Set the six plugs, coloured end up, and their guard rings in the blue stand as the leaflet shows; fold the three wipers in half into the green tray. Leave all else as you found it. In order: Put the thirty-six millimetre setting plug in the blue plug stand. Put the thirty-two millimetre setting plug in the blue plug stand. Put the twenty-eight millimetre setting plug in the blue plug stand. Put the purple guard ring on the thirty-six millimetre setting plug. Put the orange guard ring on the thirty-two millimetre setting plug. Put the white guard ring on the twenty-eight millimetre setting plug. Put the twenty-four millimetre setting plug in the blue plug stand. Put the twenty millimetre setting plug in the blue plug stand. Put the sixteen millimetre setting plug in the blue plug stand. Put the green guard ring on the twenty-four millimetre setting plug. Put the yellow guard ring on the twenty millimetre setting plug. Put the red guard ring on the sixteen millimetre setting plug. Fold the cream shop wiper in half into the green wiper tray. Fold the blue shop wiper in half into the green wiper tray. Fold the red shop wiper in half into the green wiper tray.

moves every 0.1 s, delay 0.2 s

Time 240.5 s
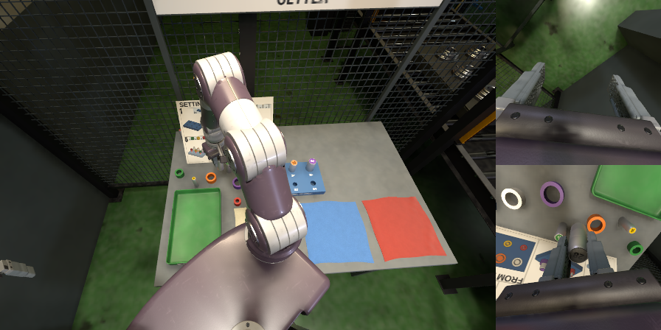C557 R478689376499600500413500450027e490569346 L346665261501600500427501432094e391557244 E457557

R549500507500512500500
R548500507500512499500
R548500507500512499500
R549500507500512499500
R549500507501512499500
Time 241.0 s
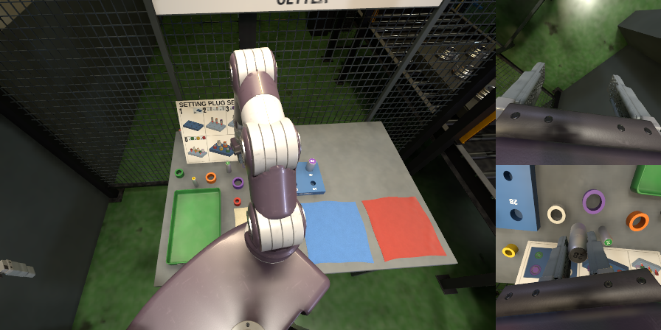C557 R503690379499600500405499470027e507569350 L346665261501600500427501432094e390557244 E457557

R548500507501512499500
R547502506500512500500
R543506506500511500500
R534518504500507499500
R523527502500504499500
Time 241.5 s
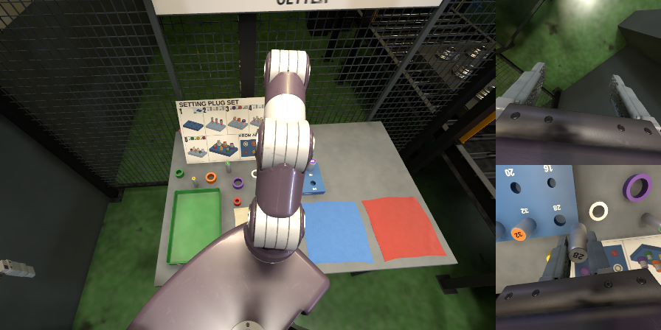C557 R527693383499600500400499491027e523572352 L346665262501600500427501432094e390557244 E457557

R513527501
R506521500
R503511499
hold
hold
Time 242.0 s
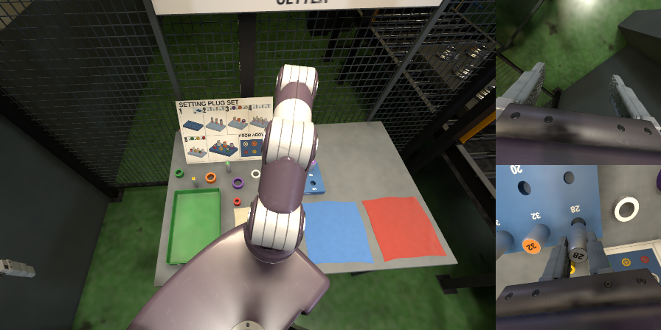C557 R534705384500600500400500495027e528583356 L346665261501600500427501432094e390557244 E457557

hold
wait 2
R499498499
R499497498
hold
hold
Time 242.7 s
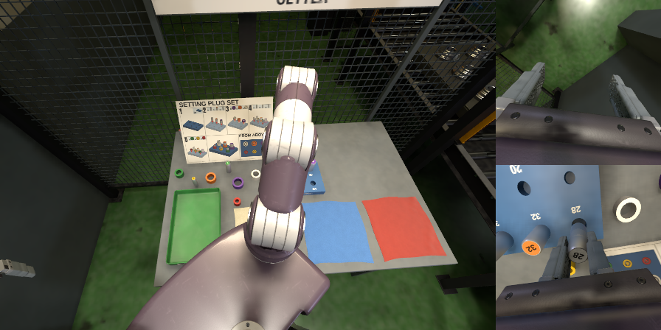C557 R534705384500600500400500495027e528583356 L346665261501600500427501432094e390557244 E457557

R500498499
hold
R500499499
R500500499
R500502498
R500502498
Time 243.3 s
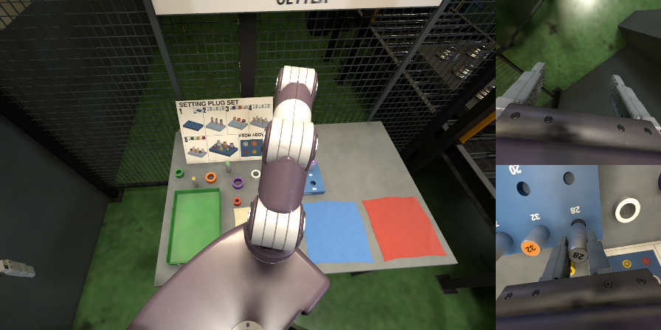C557 R534705384500600500400500495027e528583357 L346665261501600500427501432094e390557244 E457557

R500502499
R500502499
R500502499
R500502499
R500502498
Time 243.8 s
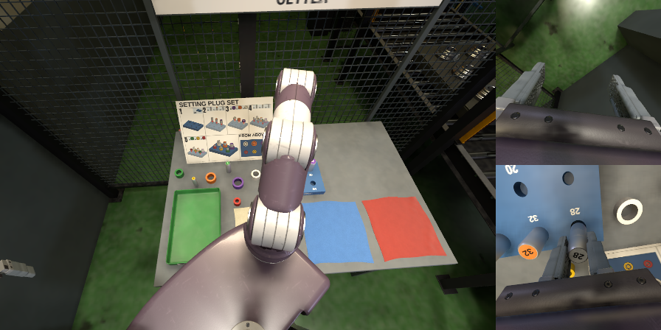C557 R534708384500600500400500495027e528585357 L346665261501600500427501432094e390557244 E457557

R500502498
R500502499
R500502499
R500502499
R500502499
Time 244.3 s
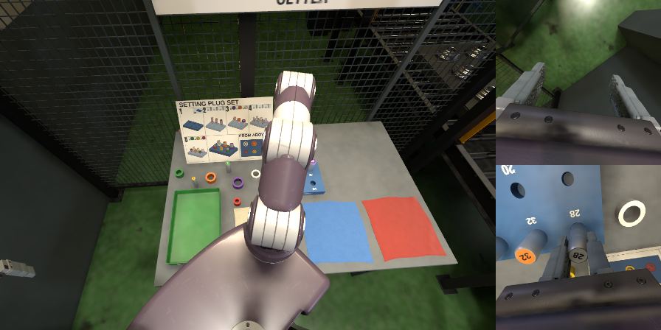C557 R534710384500600500400500495027e528587358 L346665262501600500427501432094e390557244 E457557

R500502499501500500500
R500502499
R500502499
R500502500
R500502500
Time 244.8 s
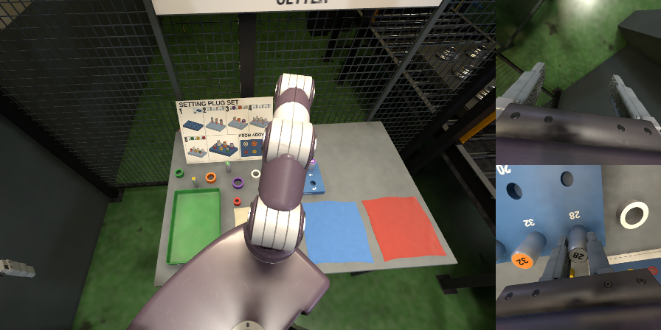C557 R534713384500600500400500495027e528590359 L346665262501600500427501432094e390557244 E457557

R500502500
R500502499
R500502499
R500502499
hold
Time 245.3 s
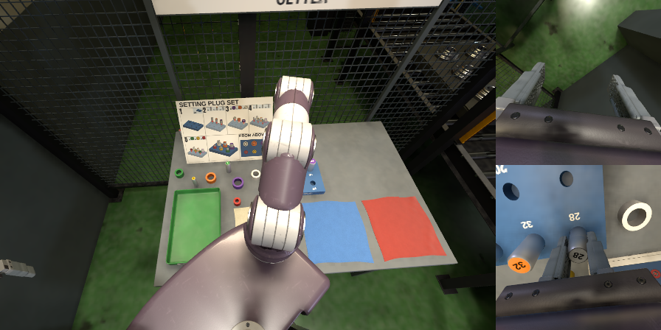C557 R534714384500600500400500495027e528591359 L346665262501600500427501432094e390557244 E457557

R501498500
hold
hold
hold
hold
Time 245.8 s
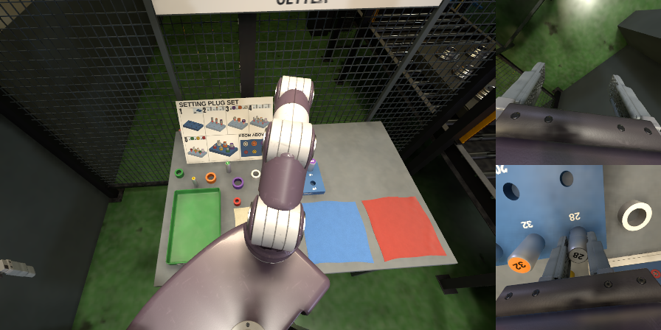C557 R534714384500600500400500495027e529591359 L346665262501600500427501432094e390557244 E457557

hold
R500500499500500500538
hold
hold
R500499499
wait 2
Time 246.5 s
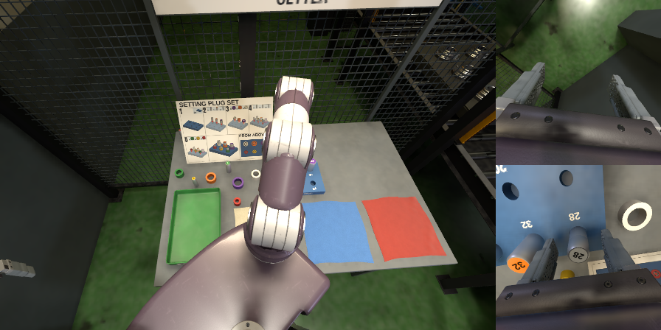C557 R534714384500600500400500495065e529591359 L346665262501600500427501432094e390557244 E457557

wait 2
R500488499
R499476498
R496469496
R490469494
R478481491
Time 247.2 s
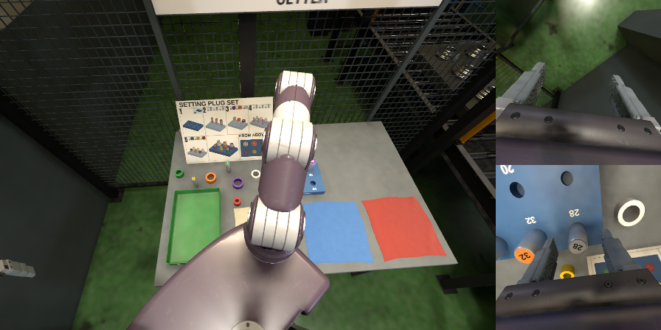C557 R533706383500600500400500495065e527584357 L346665262501600500427501432094e390557244 E457557

R466496488
R459506486
R456509485
R455511484
R456511483
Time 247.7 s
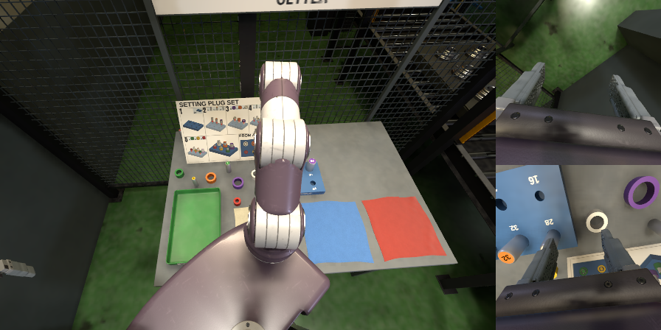C557 R515704378501600500400501495065e515580355 L346665262501600500427501432094e390557244 E457557

R456511483500499501500
R457511484
R464509488
R475506491
R488503495
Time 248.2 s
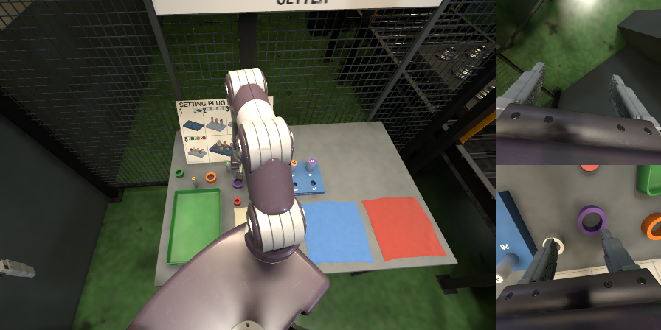C557 R493710370501600500400501494065e497584354 L346665262501600500427501432094e391557244 E457557

hold
hold
hold
hold
hold
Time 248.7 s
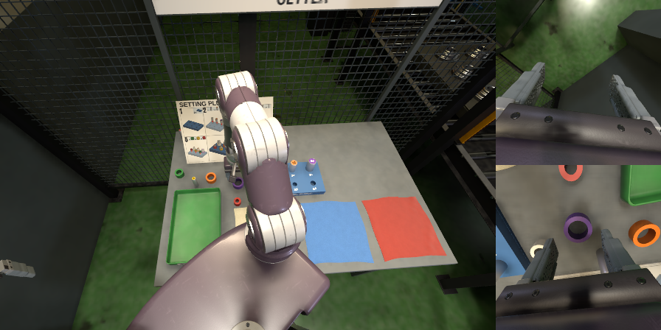C557 R490711369500600500400500494065e494585354 L346665262501600500427501432094e390557244 E457557

R500505499
R501511500
R501517500
R501521500
R501523500
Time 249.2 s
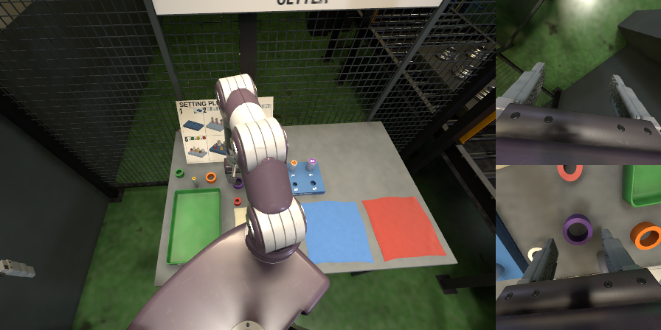C557 R490715370500600500400500494065e494589355 L346665262501600500427501432094e391557244 E457557

R501522500
R501518499501501500500
R501512499
R500505499
hold
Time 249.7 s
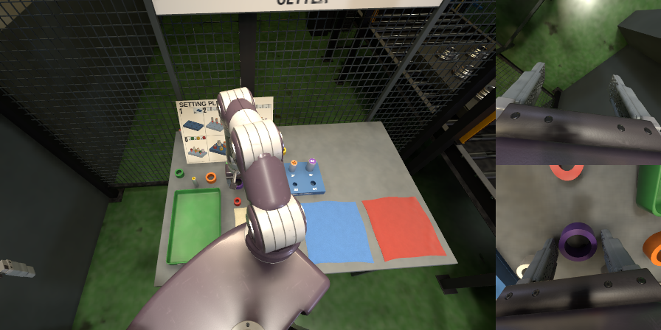C557 R490726369500600500400500495065e493599357 L346665261501600500427501432094e391557244 E457557

hold
hold
R501499500500500500460
R501499500500500500460
R501499499500500500460
R501500499500500500490
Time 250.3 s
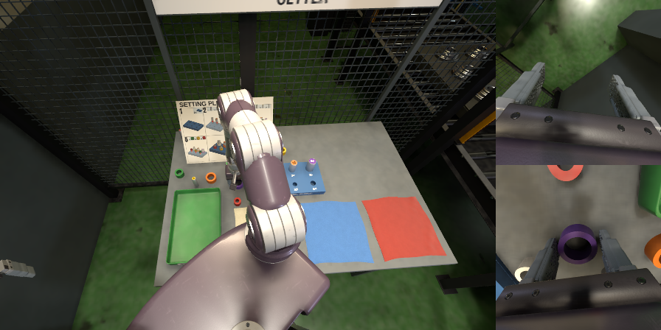C557 R490726370500600500400500495051e493600357 L346665262501600500427501432094e391557244 E457557

R500499499500500500490
R500499500500500500490
hold
hold
R501499499
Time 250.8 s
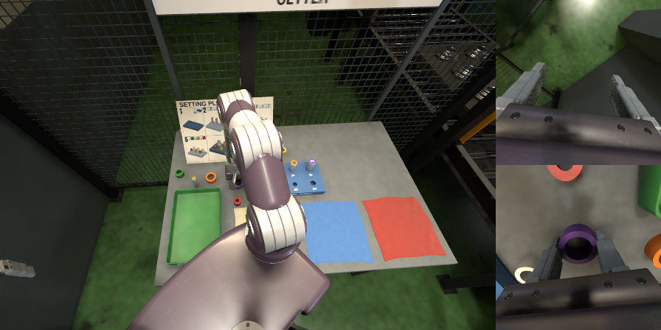C557 R490726370500600500400500495050e493600357 L346665262501600500427501432094e391557244 E457557

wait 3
R501489499
R501477499
R501465499
R501457499
R502455499499499500500
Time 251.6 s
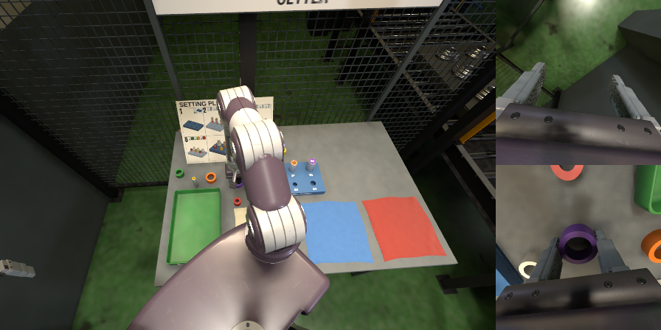C557 R490720369500600501400500495050e494591355 L346665261501600500427501432094e391557244 E457557

R504457499
R510463501
R517470503
R525478505
R532484506500500500500
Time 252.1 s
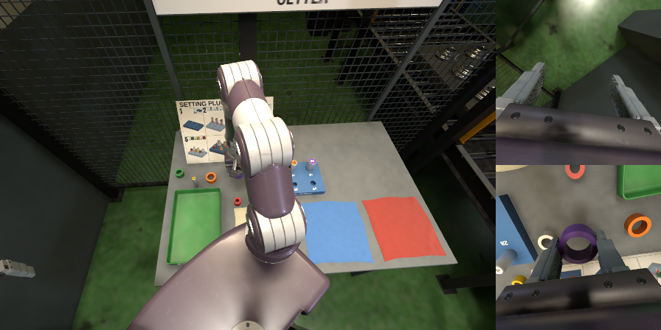C557 R493698370500600500400500494050e499572349 L346665262501600500427501432094e391557244 E457557

R539490507
R543495508
R546498509
R547499509
R547499509
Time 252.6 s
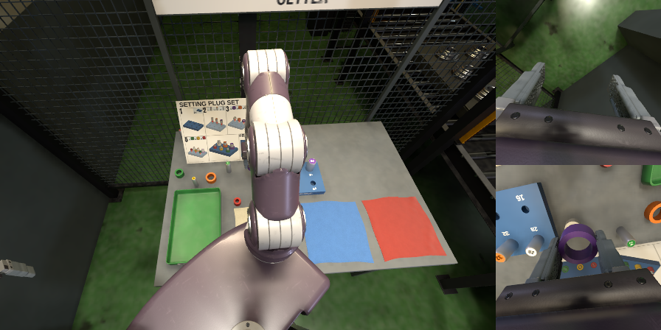C557 R511692374499600500400499494050e514569349 L346665262501600500427501432094e390557244 E457557

R547499509
R546499509
R547498509
R547499508
R546499508
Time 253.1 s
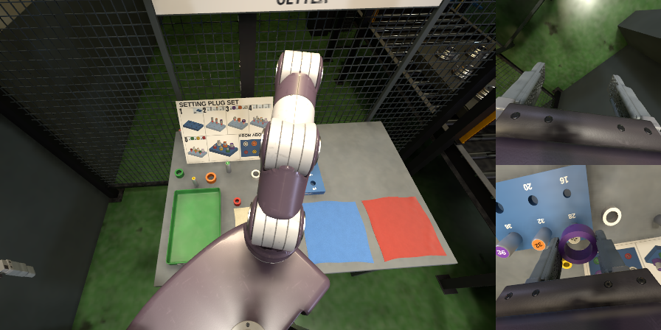C557 R536692379499600500400499494050e531571350 L346665262501600500427501432094e390557244 E457557

R546499508
R547498509
R546499509
R544501509
R534505507
